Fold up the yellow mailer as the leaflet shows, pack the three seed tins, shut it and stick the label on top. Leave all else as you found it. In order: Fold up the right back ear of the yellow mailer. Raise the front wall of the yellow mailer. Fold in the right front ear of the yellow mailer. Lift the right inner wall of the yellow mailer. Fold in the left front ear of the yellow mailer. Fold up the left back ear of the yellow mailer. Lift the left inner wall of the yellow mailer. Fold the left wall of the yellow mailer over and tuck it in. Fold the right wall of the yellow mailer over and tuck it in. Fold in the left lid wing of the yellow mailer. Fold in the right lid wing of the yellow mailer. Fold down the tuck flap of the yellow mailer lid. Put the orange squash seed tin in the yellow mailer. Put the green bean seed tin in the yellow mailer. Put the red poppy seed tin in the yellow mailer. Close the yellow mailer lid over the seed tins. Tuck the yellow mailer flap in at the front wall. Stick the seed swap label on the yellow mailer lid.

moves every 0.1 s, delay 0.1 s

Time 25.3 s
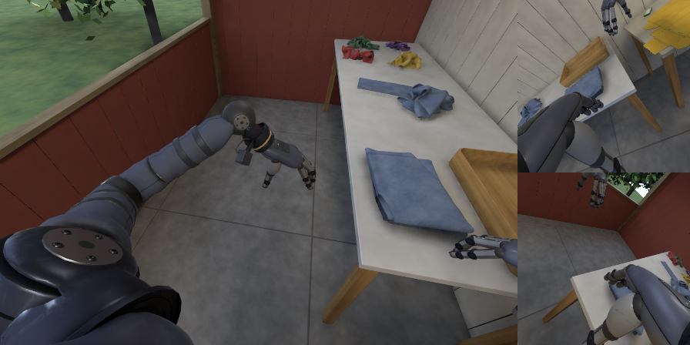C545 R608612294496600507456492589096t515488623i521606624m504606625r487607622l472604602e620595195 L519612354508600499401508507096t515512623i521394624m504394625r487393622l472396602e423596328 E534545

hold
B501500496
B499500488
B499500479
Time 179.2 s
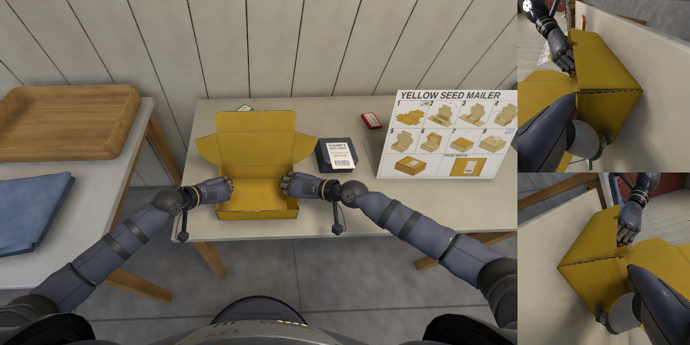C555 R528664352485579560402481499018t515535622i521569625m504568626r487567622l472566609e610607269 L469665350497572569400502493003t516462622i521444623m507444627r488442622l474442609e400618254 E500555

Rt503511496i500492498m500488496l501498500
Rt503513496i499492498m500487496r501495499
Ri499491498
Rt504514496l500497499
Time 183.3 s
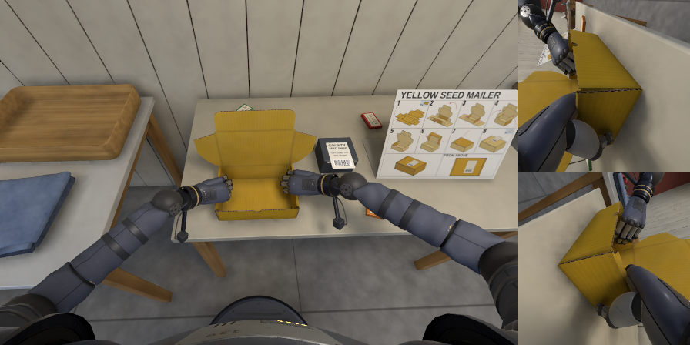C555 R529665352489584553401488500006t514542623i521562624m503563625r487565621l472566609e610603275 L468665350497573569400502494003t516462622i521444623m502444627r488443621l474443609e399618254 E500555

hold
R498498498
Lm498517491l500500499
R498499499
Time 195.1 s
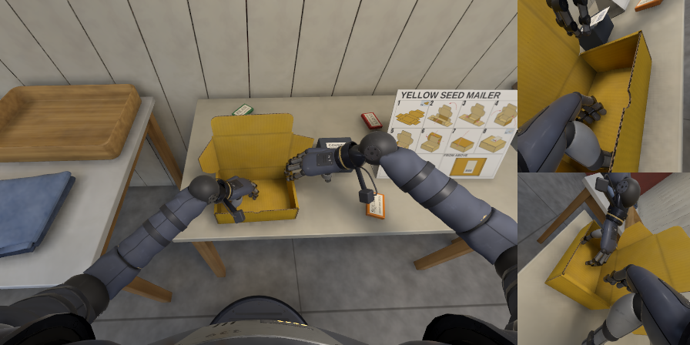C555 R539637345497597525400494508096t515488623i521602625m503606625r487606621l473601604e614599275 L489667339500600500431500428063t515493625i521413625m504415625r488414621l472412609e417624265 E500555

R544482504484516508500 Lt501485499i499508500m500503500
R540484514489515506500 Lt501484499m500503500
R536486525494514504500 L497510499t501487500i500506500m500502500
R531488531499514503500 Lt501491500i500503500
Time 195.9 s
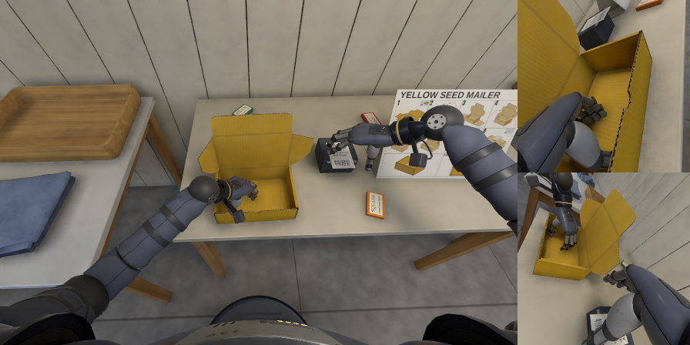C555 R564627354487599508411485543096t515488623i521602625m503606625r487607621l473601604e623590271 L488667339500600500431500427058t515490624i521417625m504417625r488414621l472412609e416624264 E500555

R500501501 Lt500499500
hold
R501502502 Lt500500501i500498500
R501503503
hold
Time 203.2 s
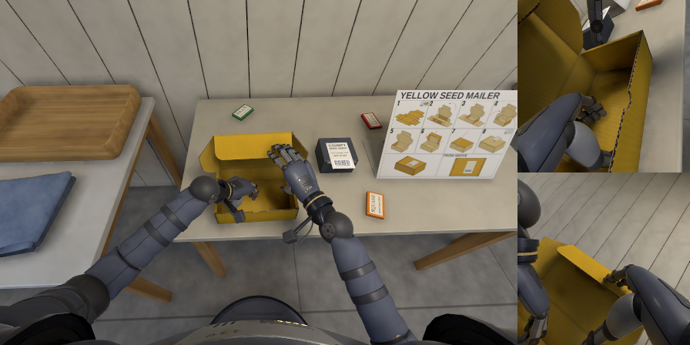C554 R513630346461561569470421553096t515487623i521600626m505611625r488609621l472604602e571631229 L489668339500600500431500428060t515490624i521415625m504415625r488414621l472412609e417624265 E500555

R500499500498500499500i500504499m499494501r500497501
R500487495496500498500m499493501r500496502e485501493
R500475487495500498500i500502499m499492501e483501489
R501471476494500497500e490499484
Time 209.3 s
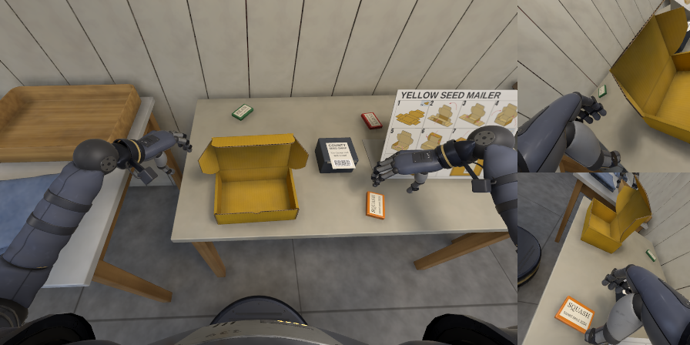C555 R596638339500600500404501527077t515501624i521593626m504593625r488593622l472595607e621599258 L444627352513597522452526416062t515492625i521414625m504414626r488414621l472412609e391611254 E500555

L500500500
hold
hold
R500519500
R500538500
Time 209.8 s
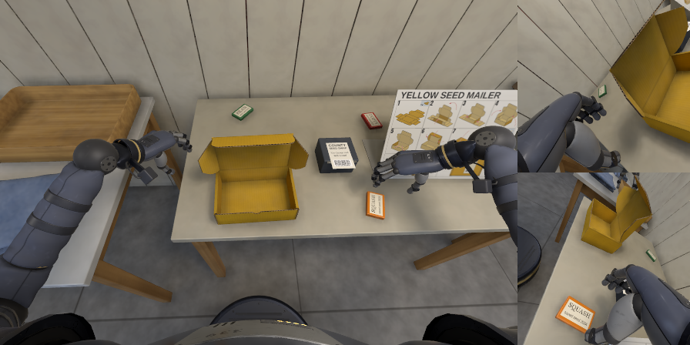C555 R596638338500600500404501527077t515501624i521593626m504593625r488593622l472595607e621599258 L444627352513597522452526416062t515492625i521414625m504414626r488414621l472412609e391611254 E500555

R500544500
R500541500
R500537500
R500531499
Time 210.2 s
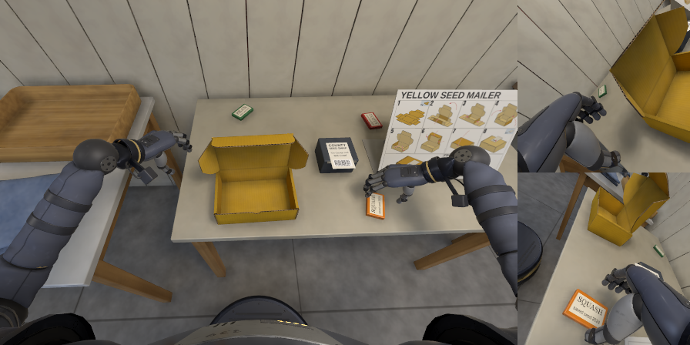C555 R596656338500600499404500527077t515501624i521593626m504593625r488593622l472595607e617605258 L444627352513597522452526416062t515492625i521414625m504414626r488414621l472412609e391611254 E500555

R500522500
R500515500
R500507500
hold
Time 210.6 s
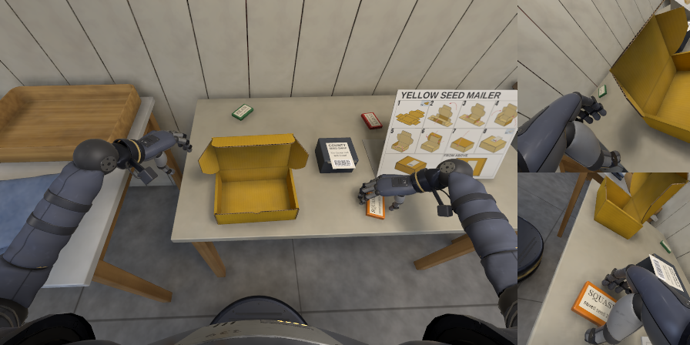C555 R596667338500600500404500527077t515501624i521593626m504593625r488593622l472595607e614608259 L444627352513597522452526416062t515492625i521414625m504414626r488414621l472412609e391611254 E500555

hold
Rt500505500i500497500m500496500r500496500l500497501
Rt500512500i500490500m500488500r500488500l500489502
Rt500512500i500490500m500488500r500488500
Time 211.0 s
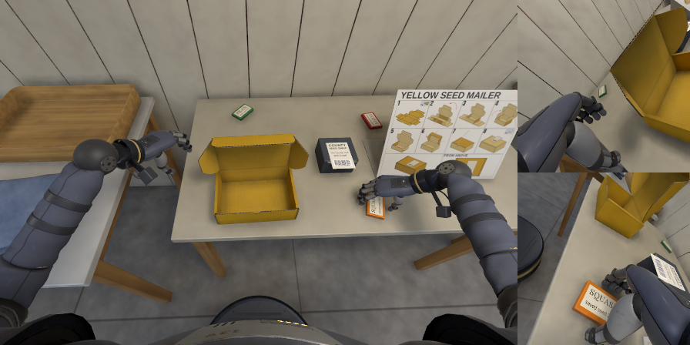C555 R596667338500600500404500527073t515503624i521591626m504590625r488591622l472593608e614608258 L444627352513597522452526416062t515492625i521414625m504414626r488414621l472412609e391611254 E500555

Rt500511500i500490500m500488500r500488500l500493501
Rt500504500i500496500m500495500r500495500l500495500
Rt500498500i500496500m500501500r500499500l500495500
Rt500506499i500497499m500498499r500499500l500494500
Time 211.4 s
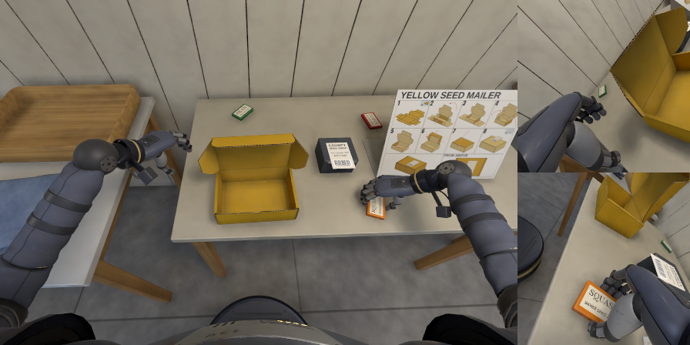C555 R596667338500600500404500527054t516511625i521581626m504580626r488579622l472581609e614608258 L444627352513597522452526416062t515492625i521414625m504414626r488414621l472412609e391611254 E500555

Rt501525496i500488498m500493498r500497500
Rt503541489i500480496m500488497r500495499
Rt503544486i500477495m500487497r500493499
Rt503542487i500476495m501485497l500498500
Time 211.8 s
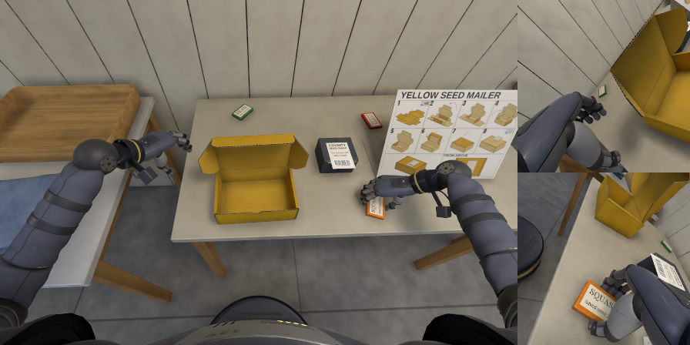C555 R596667338500600500404501527050t516514624i521579625m504579625r487579622l472577609e614608258 L444627352513597522452526416062t515492625i521414625m504414626r488414621l472412609e391611254 E500555

Rt502539488i499477495l500497500
Rt501534491i499480496m501487497r501495499
Rt500528494i500484498m500490498
Rt499521496i500487498m500492498r500497500
R500496500t498514498i500491499m500494499r500498500
R500473500t498512498i500492499
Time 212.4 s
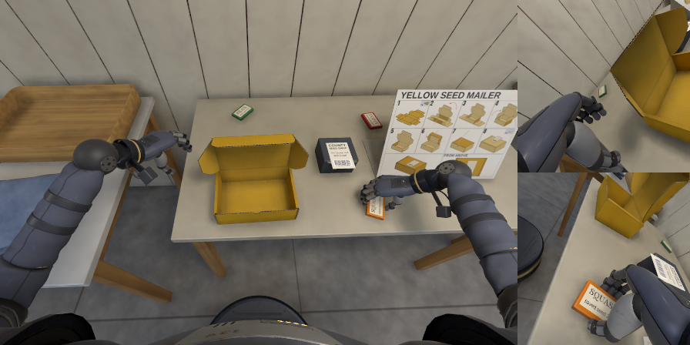C555 R596667338500600500404500527051t517514624i521579625m504579625r488579622l472574609e614608258 L444627352513597522452526416062t515492625i521414625m504414626r488414621l472412609e391611254 E500555

R500448500i500493499
R500437500t499518497i500490499m500493499
R496440499t500527495i500487498m500491498r500496499
R477461497500505500500t501530494i500485498m500490498
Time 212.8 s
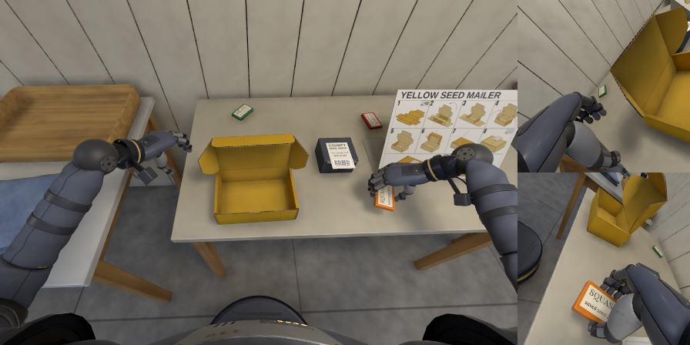C555 R596652338501600500404501527052t515512624i521579625m504579625r487579622l472574609e619602257 L444627352513597522452526416062t515492625i521414625m504414626r488414621l472412609e391611254 E500555

R456483495500510500500
R443496492499512501500t501529494
R438500491500513501500t501528495i500486498m501491498e484519494
R438501491500513500500t501527495e480522496
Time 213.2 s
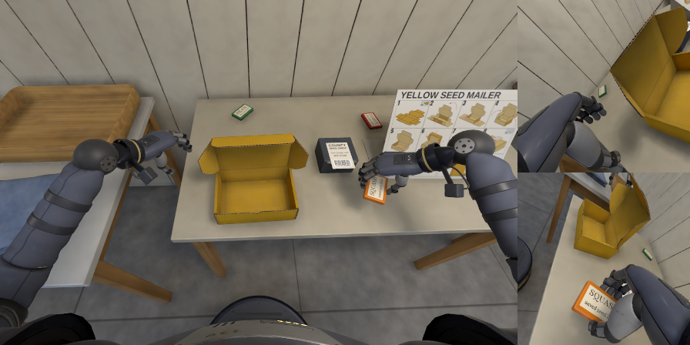C555 R583637337501600500407501537051t515513624i521578625m504578625r487578621l472574609e619603255 L444627352513597522452526416062t515492625i521414625m504414626r488414621l472412609e391611254 E500555

R438501491500513500500t500526495i499487498
R438501490500514501500t500524496i499488499m500492499r501497500
R438501491500515501500t500523496i500489498
R438502495500518500500t500522497i500489499e456529508
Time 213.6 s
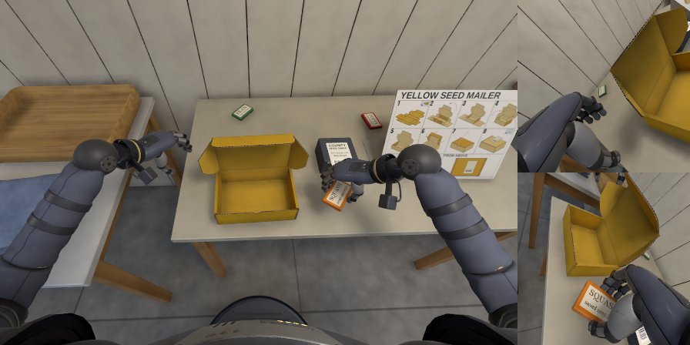C555 R552638332501600499418501557051t515513624i521579625m504578625r487578621l472574609e609613254 L444627352513597522452526416062t515492625i521414625m504414626r488414621l472412609e391611254 E500555

R438503500501523500500e445531509
R437503503501527500500t500521497i500490499e437528509
R438503505500530500500m500493499
R441505507500531500500t500520497e438513514
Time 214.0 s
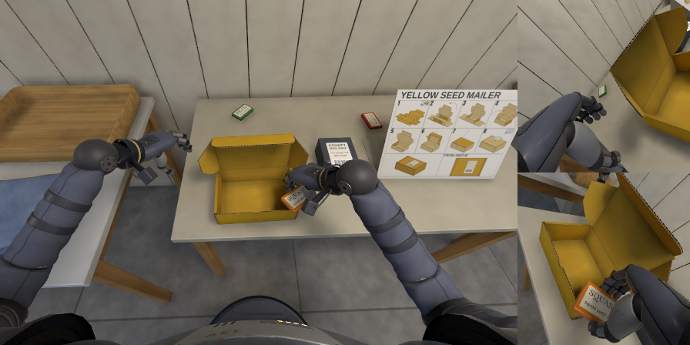C555 R528639330500600500437501578051t515513625i521579626m504578626r488578622l472574609e586626258 L444627352513597522452526416062t515492625i521414625m504414626r488414621l472412609e391611254 E500555

R445508510500529499500m500493498e456501527
R459514526501524499500e477489542
R475521539501517500500e487485541
R488529529500510501500e492493519
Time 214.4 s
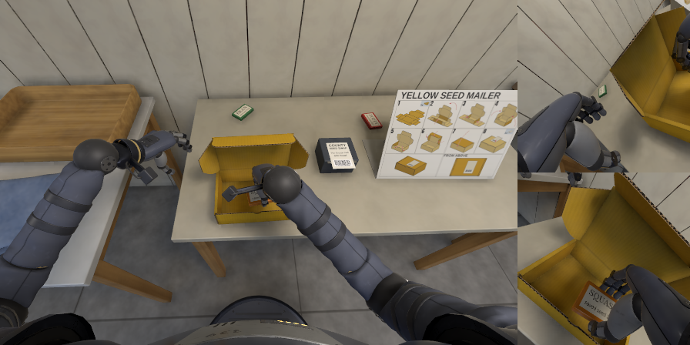C555 R501643337501600500481501598051t515513624i521579626m504578626r488578622l472574609e566627270 L444627352513597522452526416062t515492625i521414625m504414626r488414621l472412609e391611255 E500555

R496535511500505500500t501522496e497501498
R500537501500503500500
R501536500
R501529501t500523496i499488498m501492498r500497499
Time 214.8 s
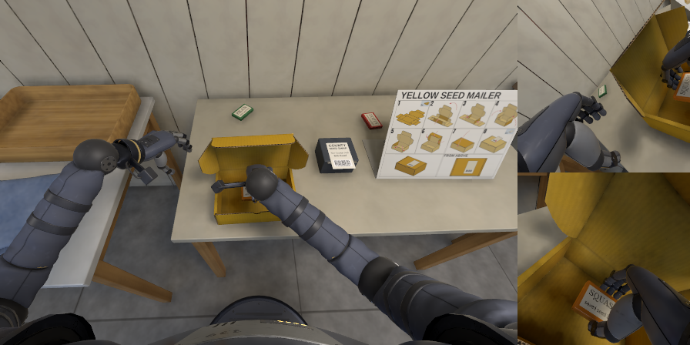C555 R497657345501600499491501600051t516513624i521579626m504579625r488578622l472574609e563626273 L444627352513597522452526416062t515492625i521414625m504414626r488414621l472412609e391611254 E500555

R501519501t500524496
R500509500
hold
R500500499501501500500t501525495
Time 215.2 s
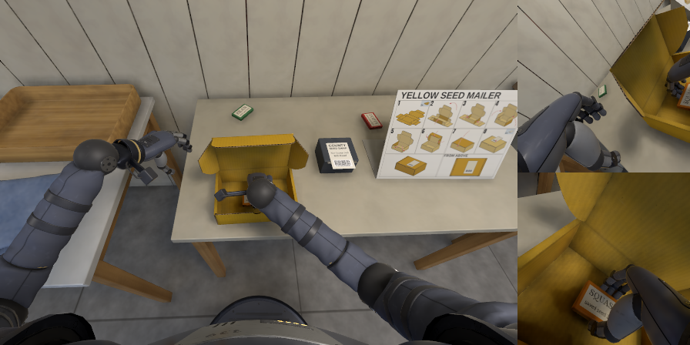C555 R497666345501600499492501600051t516513624i521578625m504578625r488578621l472574609e562627271 L444627352513597522452526416062t515492625i521414625m504414626r488414621l472412609e391611254 E500555

Rt500526495i500487498m500491498
R501500500500500500500
hold
Rt500519497i500490499m500493499r500498500
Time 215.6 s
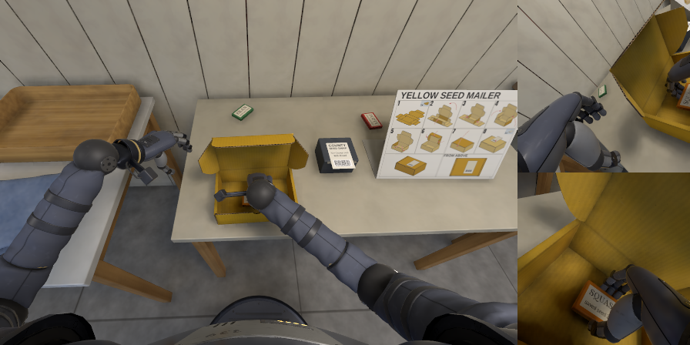C555 R497666345500600500492500600051t516513624i521579625m504578625r488578621l472574609e562627271 L444627352513597522452526416062t515492625i521414625m504414626r488414621l472412609e391611254 E500555

Rt500507500i500497500m500498500r500499500
Rt500499500i500501500m500501500r500501500l500501500
Rt500498500i500502500m500502500r500502500l500503500
Rt500497500i500503500m500503500r500504500l500504500
Rt500496500i500504500m500504500r500505500l500505500
Rt500492500i500509500m500509500r500509500l501513500
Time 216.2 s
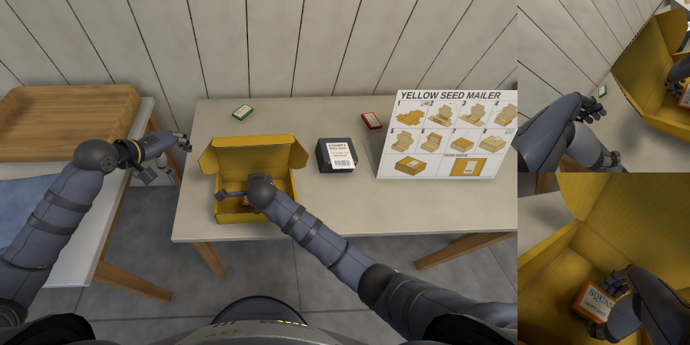C555 R497666345500600500492500600056t516510624i521581626m504581626r488581621l472577609e562627271 L444627352513597522452526416062t515492625i521414625m504414626r488414621l472412609e391611254 E500555

Rt499494500
Rt499497500r500505500l501507499
Rl500503499
hold
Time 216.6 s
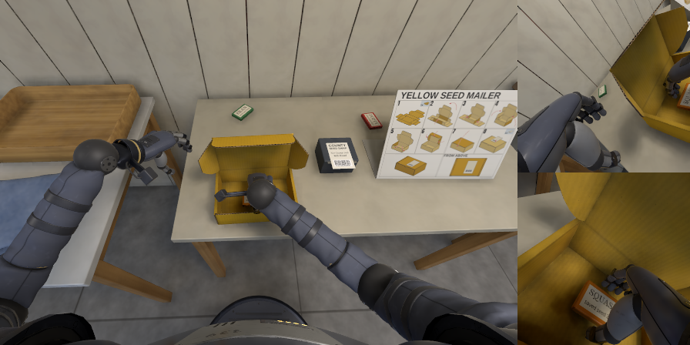C555 R497666345500600500492500600071t515503625i521590626m504589626r488589622l473589609e562627271 L444627352513597522452526416062t515492625i521414625m504414626r488414621l472412609e391611254 E500555

hold
R500471499500499500500 L479481502502495499500
R502444496500497500500e505494513 L457461504504489498500
R508443482500493500500e516495508 L449455504504488498500
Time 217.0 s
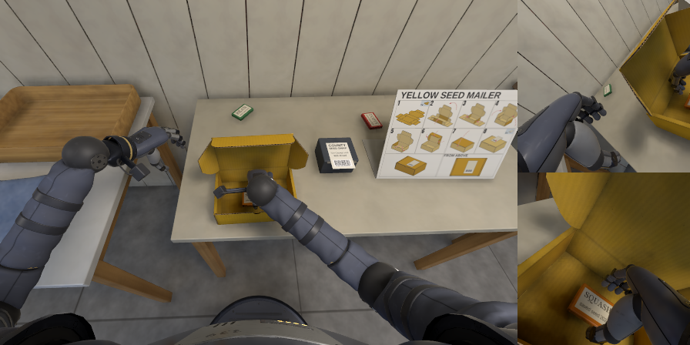C555 R497658344500600500491500600071t515504625i521590626m504590626r488590622l472591608e562627271 L437621353513596525457528414062t515492625i521414625m504414626r488414621l472412609e389609253 E500555

R518455469500489500500 L450456503504488499500
R533466469501491500500 L450456503505488499500
R546472475502497501500 L451456503505488499500e486484494
R555474485503502501500 L450457502504488499500e488485497
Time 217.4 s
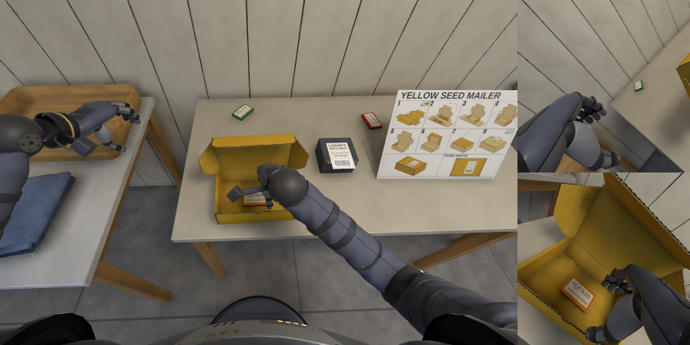C555 R508639333500600502479498598071t515504625i521590626m504590626r488590622l472591608e574625271 L415602355510593534474536410062t515492625i521414625m504414626r488414621l472412609e380601249 E500555

R560475496504505500500 L450459501504488499500
R561476509505507500500 L456464501504490500500
R560477518505507501500 L465472500503492501500
R559477522504507501500 L481484500
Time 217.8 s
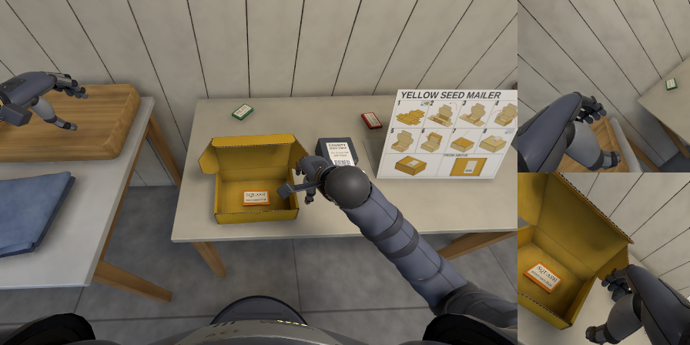C555 R534628334499600510487490599071t515504625i521590626m504590626r488590622l472591608e593621264 L394584355505591541490541410062t515492625i521414625m504414626r488414621l472412609e375594248 E500555

R560477521505508500500
R561476516505508499500e537476487 L500500501500499500500
R561475509505507500500
R561474503506507500500
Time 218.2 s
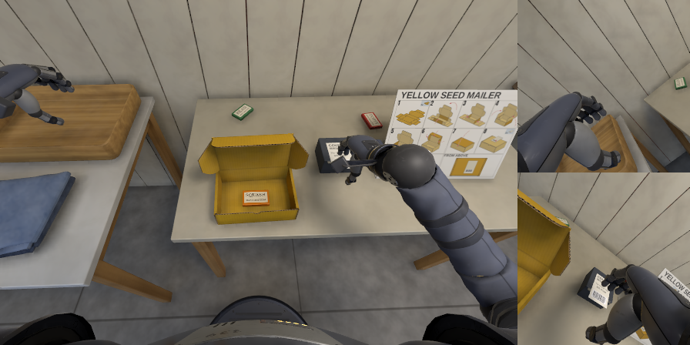C555 R561618343500599517499483599071t515504625i521590626m504590626r488590622l472591608e609612259 L391582355503591542492542409062t515492625i521414625m504414626r488414621l472412609e374592248 E500555

R561474499506508499500
R561474494506508499500 L500500499
R560475489506508499500
R559476483505507499500e509488459
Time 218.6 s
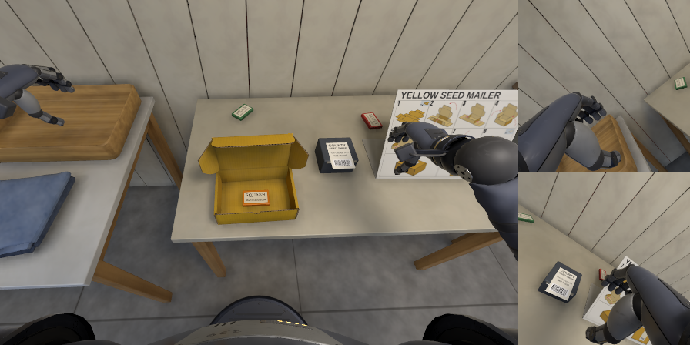C555 R588606342503597525510474596071t515504625i521590626m504590626r488590622l472591608e623600246 L391582355503591542492542409062t515492625i521414625m504414626r488414621l472412609e374592248 E500555

R558477478504507499500e499499460
R558479474504506499500e492506462
R558480472504506498500
R559480474504507498500
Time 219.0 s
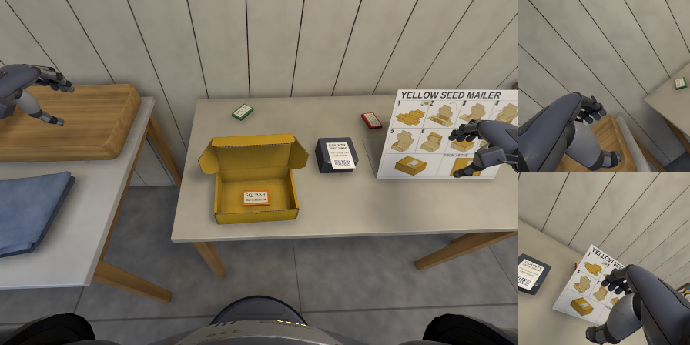C555 R614596332506595532518468593071t515504625i521590626m504590626r488590622l472591608e624597228 L391582355503591542492542409062t515492625i521414625m504414626r488414621l472412609e374592248 E500555

R559479478504507499500
R561479484504507499500
R560478490504507498500
R549481494503505498500
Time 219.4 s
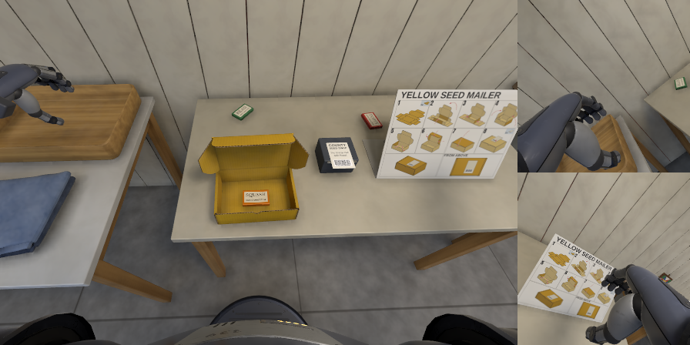C555 R641586324511592537527461588071t515504625i521590626m504590626r488590622l472591608e621599221 L391582355503591542492542409062t515492625i521414625m504414626r488414621l472412609e374592248 E500555

R535486496503504499500
R518493498502503499500
R505498499
hold
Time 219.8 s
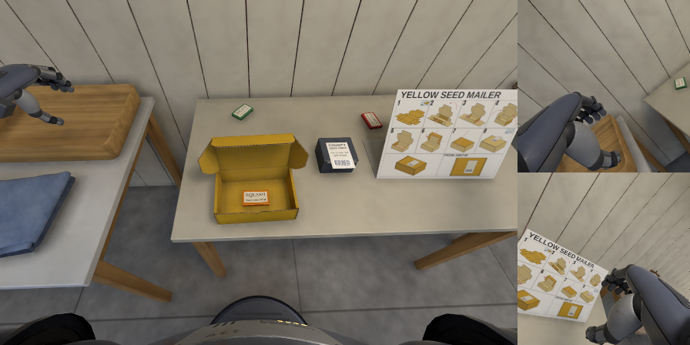C555 R654581323514591540531458585071t515504625i521590626m504590626r488590622l472591608e623597223 L391582355503591542492542409062t515492625i521414625m504414626r488414621l472412609e374592248 E500555

hold
hold
hold
L500499499
hold
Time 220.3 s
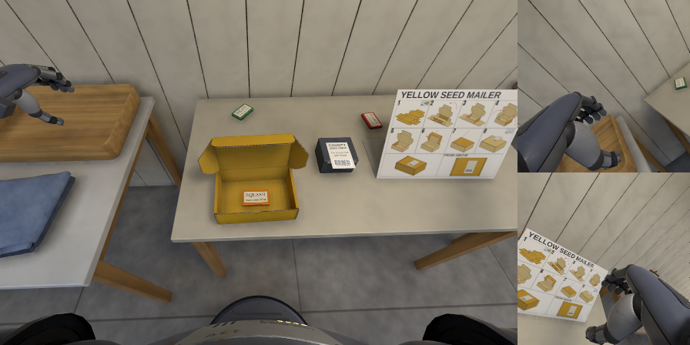C555 R654581323515591540531458585071t515504625i521590626m504590626r488590622l472591608e623597222 L391582355503591542492542409062t515492625i521414625m504414626r488414621l472412609e374592248 E500555

L500499499
hold
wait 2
R500497500e501495498 L500498500e501498500
R500491500e501488498 L500491500e501492500
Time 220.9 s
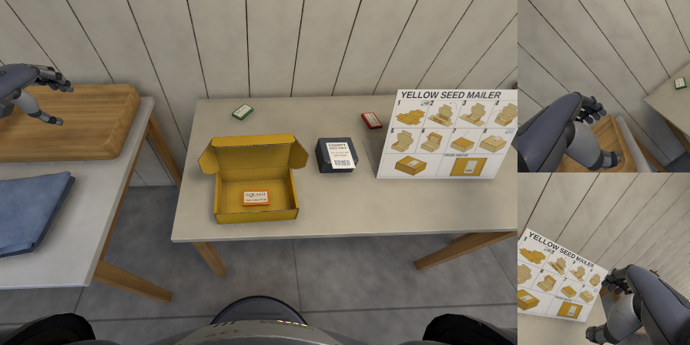C555 R654581323515591540531458585071t515504625i521590626m504590626r488590622l472591608e623597222 L391581355503591542492542409062t515492625i521414625m504414626r488414621l472412609e374592248 E500555

R500483500e501482499 L500483500e500484500
R500477500e501479501 L500477500e499479501
R500475499e502478502 L500475500e499477502
R500478500e501479501 L500478500e499479501
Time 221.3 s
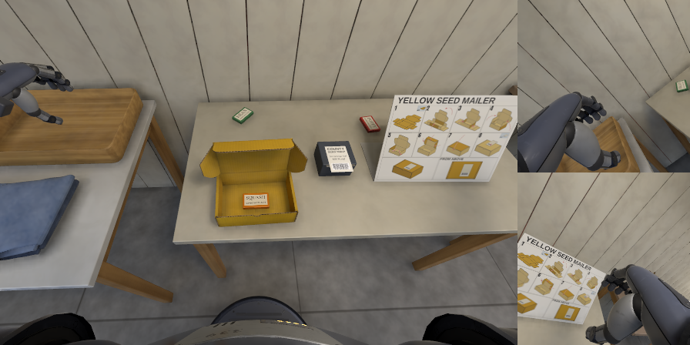C555 R654581323515591540531458585071t515504625i521590626m504590626r488590622l472591608e624596222 L391581355503591542492542410062t515492625i521414625m504414626r488414621l472412609e374592248 E500555

R500482500e499481500 L500482500e500481499
R500489500e497485498 L500489500e502486497
hold
hold
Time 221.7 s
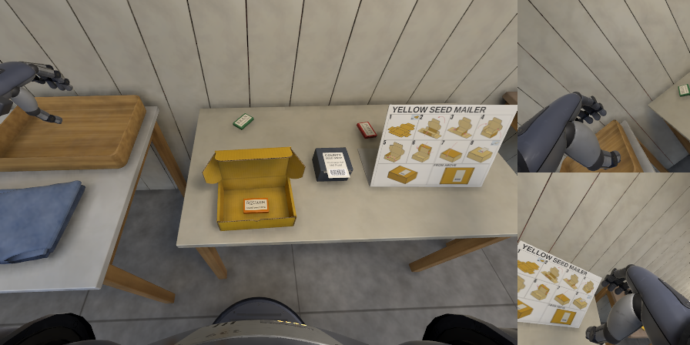C555 R654580323515591540531458585071t515504625i521590626m504590626r488590622l472591608e624596222 L391580355503591542492542409062t515492625i521414625m504414626r488414621l472412609e374591248 E500555

hold
hold
hold
B500500498
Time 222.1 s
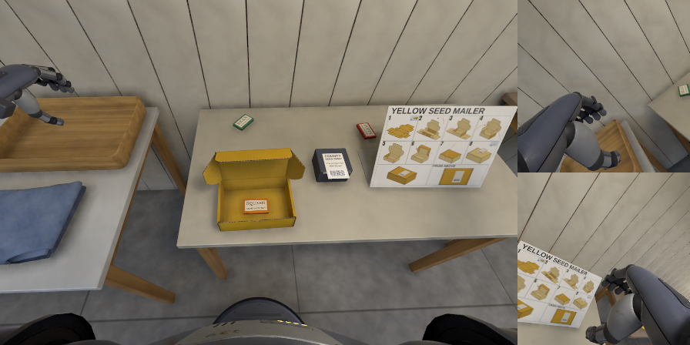C555 R654582323515591540531458585071t515504625i521590626m504590626r488590622l472591608e623597222 L391582355503591542492542409062t515492625i521414625m504414626r488414621l472412609e374592248 E500555

B500500492
B500500483
B500500472
R501500499 B500500463
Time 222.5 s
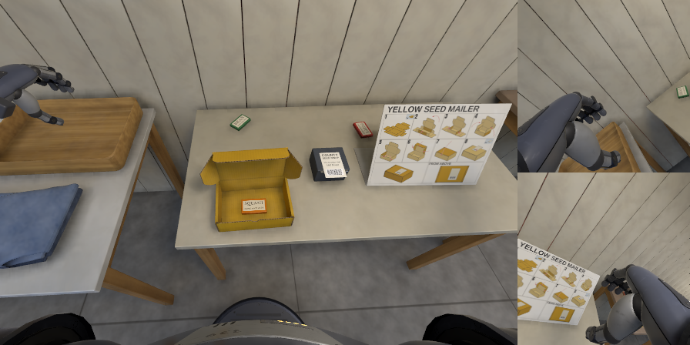C555 R654582323515591540531458585071t515504625i521590626m504590626r488590622l472591608e624597222 L391582355503591542492542410062t515492625i521414625m504414626r488414621l472412609e375592248 E500555

L502499501 B500500455
R501500499 L502499501500501500500 B500500448
R501500499 B500500441
B500500435
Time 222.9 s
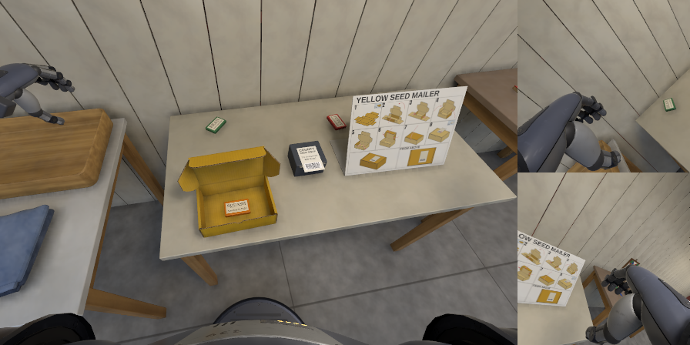C555 R654582322515591540531458585071t515504625i521590626m504590626r488590622l472591608e623597222 L391581355504591542492542410062t515492625i521414625m504414626r488414621l472412609e374592248 E500555

B500500430
R501500499 B500500426
L501500500 B500500423
B500500421
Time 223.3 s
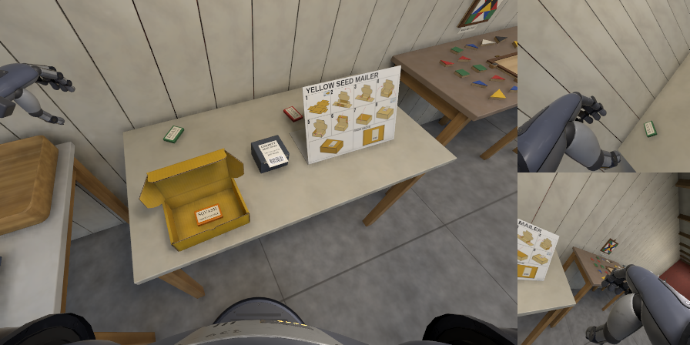C555 R654582322515591540531458585071t515504625i521590626m504590626r488590622l472591608e623597222 L391582355504591542492542410062t515492625i521414625m504414626r488414621l472412609e374592248 E500555

B500500421
B500500422
B500500423
B500500426
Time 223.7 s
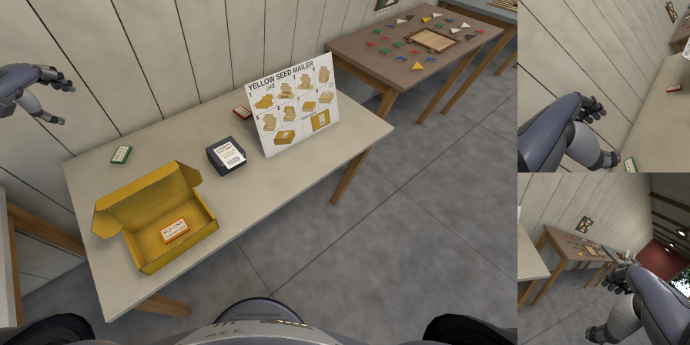C555 R654582322515591540531458585071t515504625i521590626m504590626r488590622l472591608e623597222 L391582355504591542492542410062t515492625i521414625m504414626r488414621l472412609e374592248 E500555

B500500430
B500500436
B500500442
R499499500 L499500499 B500500449
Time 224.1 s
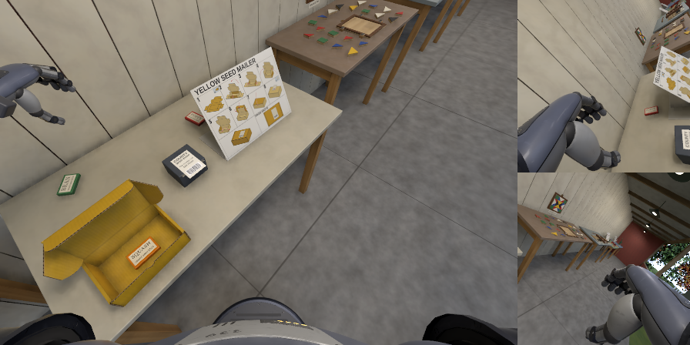C555 R654582322515591540531458585071t515504625i521590626m504590626r488590622l472591608e623597222 L391582355504591542492542410062t515492625i521414625m504414626r488414621l472412609e374592248 E500555

B500500457
R499500501 L499500499 B500500466
R499500501 B500500475
L499500500 B500500484
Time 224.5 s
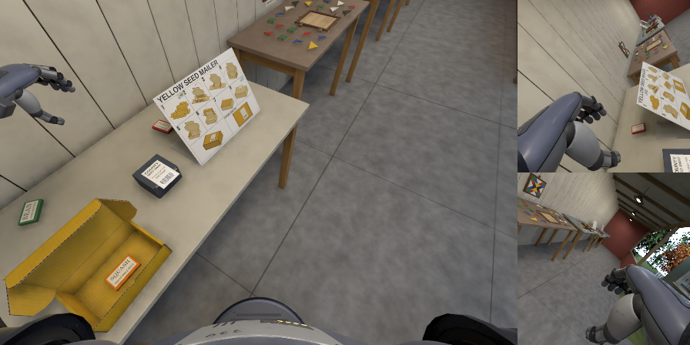C555 R654582322515591540531458585071t515504625i521590626m504590626r488590622l472591608e623597222 L391582355504591542492542410062t515492625i521414625m504414626r488414621l472412609e374592248 E500555

R498499501 L498500499 B500500493
B505500499
B514500500
B526500500
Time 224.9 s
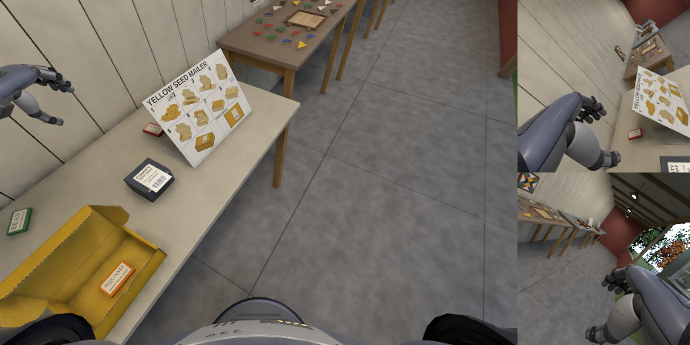C555 R653581323515590540531457585071t515504625i521590626m504590626r488590622l472591608e623597223 L391581355504591542492542410062t515492625i521414625m504414626r488414621l472412609e374592249 E500555

B536500500
R501503506 B545500500
B553500500
L500500501500499500500 B559500499
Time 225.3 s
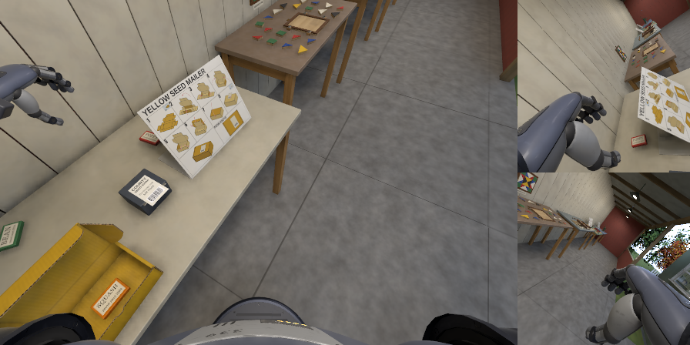C555 R654581323515591540531457585071t515504625i521590626m504590626r488590622l472591608e623597222 L391582355504591542492542410062t515492625i521414625m504414626r488414621l472412609e374592248 E500555

L500500501 B562500499
B564500499
B565500499
B563500499
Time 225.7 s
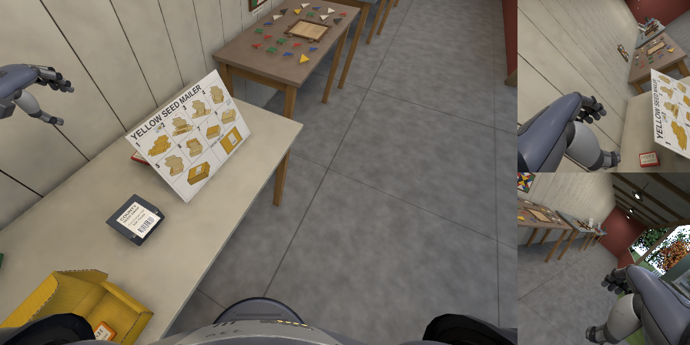C555 R654582323515591540531458585071t515504625i521590626m504590626r488590622l472591608e623597222 L391582355503591542492542410062t515492625i521414625m504414626r488414621l472412609e374592248 E500555

B558500499
B552500499
B545500499
B536500499
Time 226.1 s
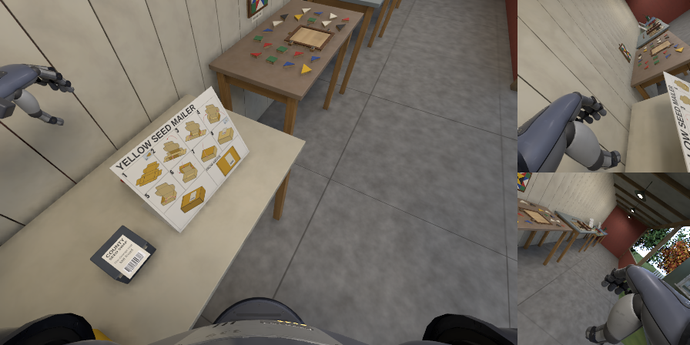C555 R654582322515591539531458585071t515504625i521590626m504590626r488590622l472591608e623597221 L391582355503591542492542409062t515492625i521414625m504414626r488414621l472412609e374592247 E500555

B525500499
B514500500
hold
B500500504
